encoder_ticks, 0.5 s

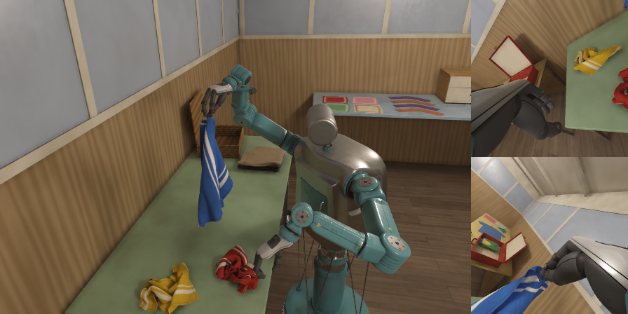R joints 133 22 -57 71 71 -79 28, 571 -80 642, 52 24 -82, 75 34 57, 0, tips 11 43 124, 20 41 122, 5 54 127. L joints 83 64 -54 110 66 -83 40, 544 331 232, 1 0 -100, -100 0 -1, 29, tips 15 -25 124, 21 -69 125, 4 -69 125. Torso joints 254. Base. Camera 951 1079 1040, -34 -84 -43, -92 39 -3
3562,2298,1400,2855,2859,1154,2370,0,11,43,124,20,41,122,5,54,127,2991,2782,1433,3302,2793,1101,2502,29,15,-25,124,21,-69,125,4,-69,125,254,0,0,2048

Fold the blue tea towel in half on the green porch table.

3562,2299,1400,2856,2859,1154,2371,0,21,80,102,18,26,113,5,36,117,2992,2782,1433,3303,2793,1100,2502,30,15,-24,124,21,-69,126,4,-70,125,254,-32,-17,1891
